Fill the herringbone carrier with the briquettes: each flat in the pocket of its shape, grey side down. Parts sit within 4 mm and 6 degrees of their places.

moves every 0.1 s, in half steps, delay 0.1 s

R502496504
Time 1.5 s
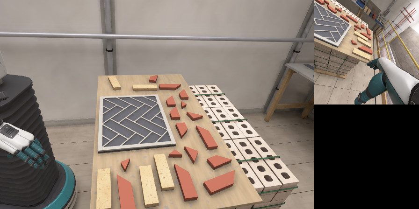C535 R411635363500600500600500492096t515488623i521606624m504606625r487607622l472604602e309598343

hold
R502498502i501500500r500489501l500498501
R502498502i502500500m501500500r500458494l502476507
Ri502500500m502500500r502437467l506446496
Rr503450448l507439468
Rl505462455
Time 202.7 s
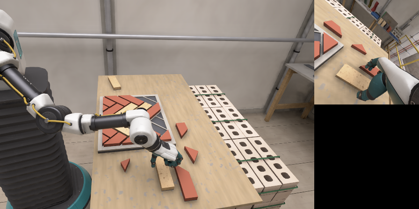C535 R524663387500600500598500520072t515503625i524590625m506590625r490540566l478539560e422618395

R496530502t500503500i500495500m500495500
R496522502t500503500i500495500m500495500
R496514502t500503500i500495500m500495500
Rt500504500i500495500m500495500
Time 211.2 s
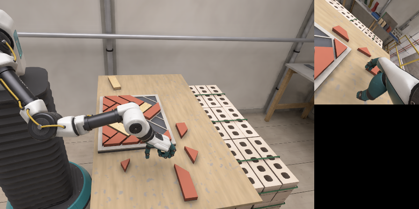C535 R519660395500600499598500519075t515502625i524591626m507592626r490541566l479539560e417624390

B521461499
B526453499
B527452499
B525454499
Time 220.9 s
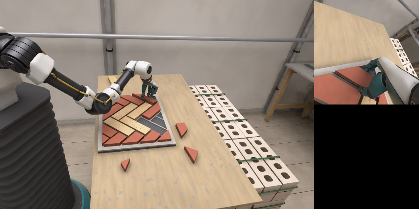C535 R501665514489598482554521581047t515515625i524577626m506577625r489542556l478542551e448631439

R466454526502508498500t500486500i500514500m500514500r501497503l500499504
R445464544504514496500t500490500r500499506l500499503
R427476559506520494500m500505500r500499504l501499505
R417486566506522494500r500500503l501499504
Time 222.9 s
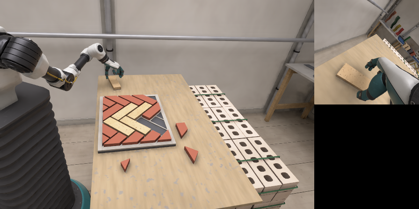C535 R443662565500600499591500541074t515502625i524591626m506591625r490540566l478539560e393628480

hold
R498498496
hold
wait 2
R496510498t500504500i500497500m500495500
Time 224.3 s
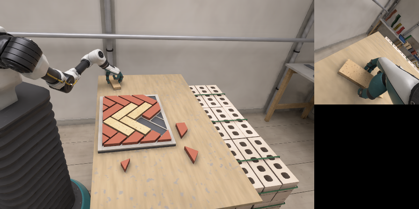C535 R443671565500600500591500540056t515510625i524583626m506579626r490540566l478539560e393630478

Rt500504500i500496500m500499500
Rt500504500i500496500
Rt500504500i500495500
Rt500504500i500495500
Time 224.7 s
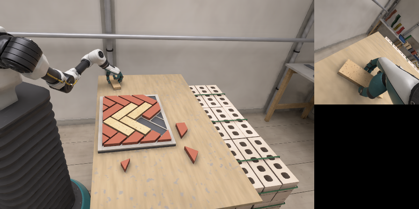C535 R443671565500600500591500540049t515515625i524579626m506579626r490540566l478539560e393630478

Rt500504500i500499500
Rt500506499i500496499m500496499
Rt501519496i499489498m500489497r500500498l501500498
R498494498t502530492i498483497m500484495r500500497
R498482498t503533490i498482496m499483494r500500497l501500497
R498466496t503534490i498480496m499482495r500500497
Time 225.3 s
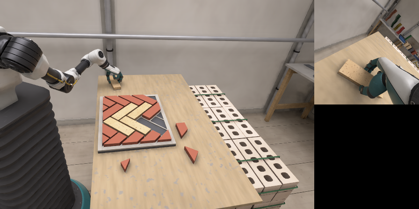C535 R443671565499600500591501540044t515518624i523577625m506577625r490540563l479539558e393630478

R499448492500496500500r500500497l501500497
R503440482498492500500r500500497
R513442461498482502500r500500497l500500498
R523452440498474504500i499482496r500501497l500500498
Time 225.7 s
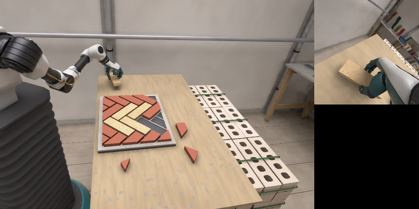C535 R445660561499600499589501546043t516518625i523576625m506576625r490540560l479539554e393631477

R528470426496468506500
R530484424496464506500r500501498l500501498
R530492422496464506500
R530494422496464506500
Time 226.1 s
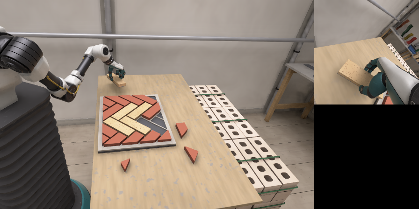C535 R451657546495600496574506567043t515518625i524576625m506576625r490541557l479540552e400640466

R530494422494464506500r500501499l500501499
R530494422494464506500
R528494422494464506500
R528496422494464504500t502535489r499501499l500501499
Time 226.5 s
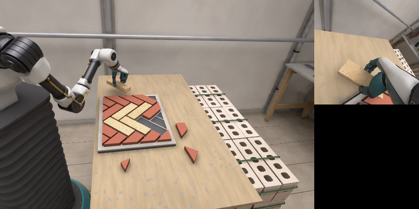C535 R457657531494599491557511582043t515518625i524576625m506576625r490542556l478541551e411644456

R530496422494464504500
R530496424492464503500
R525498428492468503500
R523498436494472504500
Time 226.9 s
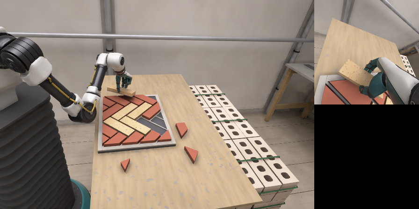C535 R464657514495598483530517594043t515518625i524576625m506576625r490542556l478542551e433643433

R518498447496476504500
R513496463498484502500
R505496480498492502500
hold
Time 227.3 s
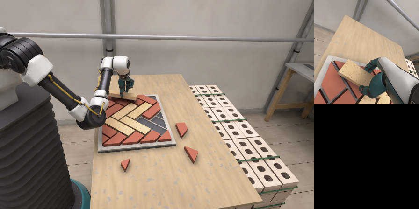C535 R468657505496598480517520596043t515518625i524576625m506576625r490542556l478542551e444637421

hold
hold
hold
B501499496
B504495485
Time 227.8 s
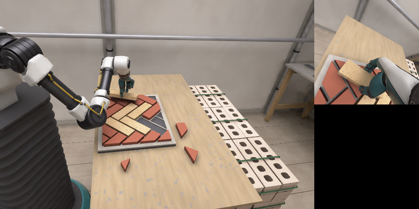C535 R468657505496598480517520596043t515518625i524576625m506576625r490542556l478542551e445637420

R498496498 B508490469
B512485453
B515481441
B517479432
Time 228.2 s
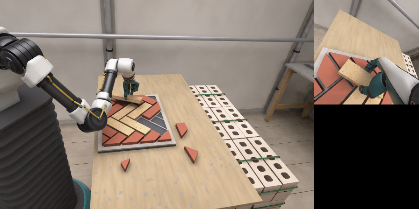C535 R480657494494598481527520594043t515518625i524576625m506576625r490542556l478542551e450637412

B517478430
B517479432
R494492502500500498500 B515481438
B512484449
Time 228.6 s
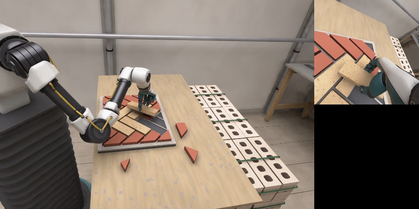C535 R502658470490598482545520587043t515518625i524576625m506576625r490542556l478542551e454638397

B509488463
B505494480
hold
hold
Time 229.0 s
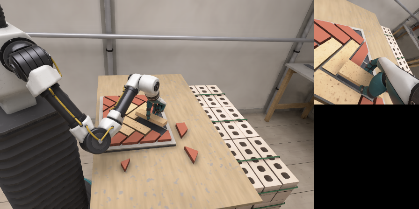C535 R510657457489598483553520582043t515518625i524576625m506576625r490542556l478542551e455638391

hold
hold
Rt504534489r500501500
hold
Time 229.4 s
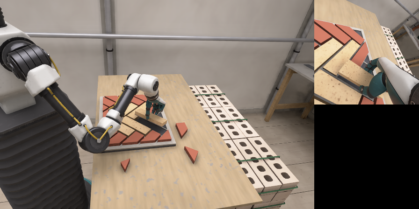C535 R509657458489598483553520582043t515518625i524576625m506576625r490542556l478542551e455638391

hold
hold
R496496500
R498506494
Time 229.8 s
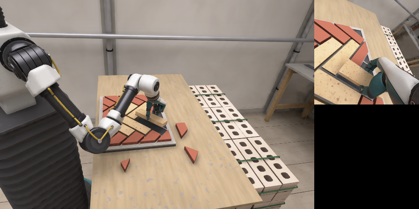C535 R510657458489598483553520582043t516518624i524576625m506576625r490543556l478542551e455638391

R501516488498502502500
R501522490
R500522496
R498516498
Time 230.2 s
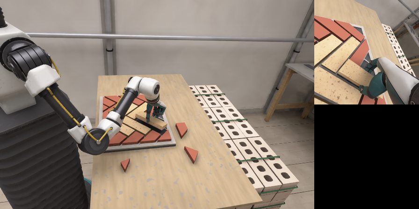C535 R510662456488598483554521582043t516518624i524576625m506576625r490543556l478542551e454638389

R498508500
R498502502
hold
hold
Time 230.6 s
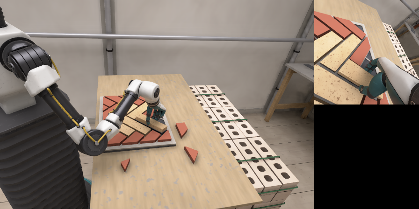C535 R510664456488598482554521582043t516518624i524576625m506576625r490543556l478542551e453639389

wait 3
R498492502
hold
R498494502
hold
hold
R498498502
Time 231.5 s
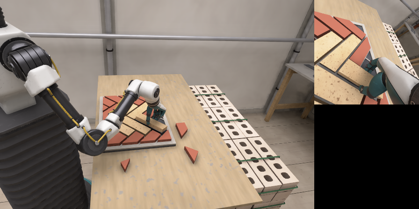C535 R510664456488598482554521582043t516518624i524576625m506576625r490543556l478542551e453639389

R498502502
R498504502500498500500
R498506502
R500504502500500500500
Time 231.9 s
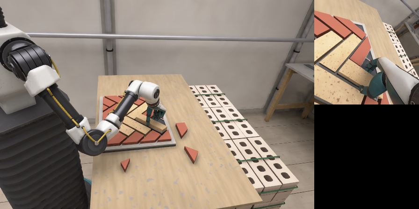C535 R510666456488598482553521582043t516518624i524576625m506576625r490543556l478542551e453639389

R500500502
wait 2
R498496502t501518497i499490499m500491498
R498492502t500499500i500499500m500499500
R498482500t500498500i500502500m500502500
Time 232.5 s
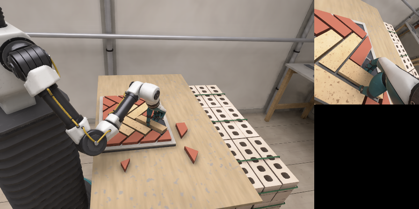C535 R510667456488598482553521582044t516517625i524577626m506577626r490543556l478542551e452640390

R500468498t500497500i500504500m500504500
R513456487502506500500t500490500i500510500m500510500r500499502l500499501
R528456472502512498500t500489500r500497503l501497503
R550464452504520496500t500493500r500498506l500499504
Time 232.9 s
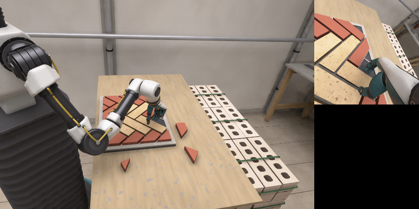C535 R513660454488598484556520580059t516510625i524584626m506584626r490542557l478541551e457634384

R565476439506526494500r500499504l501499503
R576486429509528493500l501499506
R578494428509530493500t499500500r500500502
R578496426507532492500r500500502
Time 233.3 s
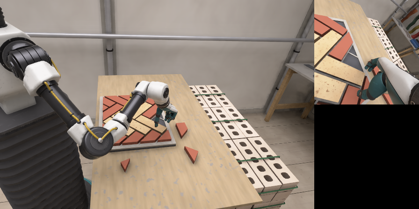C535 R527657441489599490570514570066t516505625i524587626m506587626r490540562l479539557e464617366

R578496426507532490500r500500502
R580500426505532488500t500501500r500500502
R579504430505530490500r500500502
R575512433505528490500r500500502
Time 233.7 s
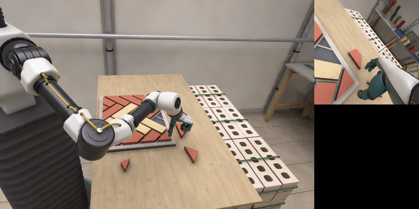C535 R545657426494600497585507552066t515506625i524587626m506587626r490540564l479539559e467605359

R567518439503526490500
R548520453501520492500
R530518468500514496500
R513510485
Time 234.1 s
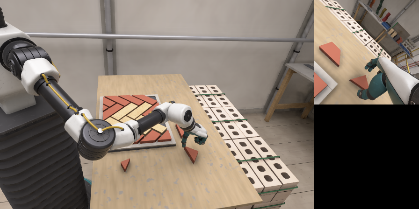C535 R558661414499600500593501537066t515506625i524587626m506587626r490540566l479539559e467609362

R502502496500502498500
R498496502
hold
R496500502t500504500i500496500m500495500
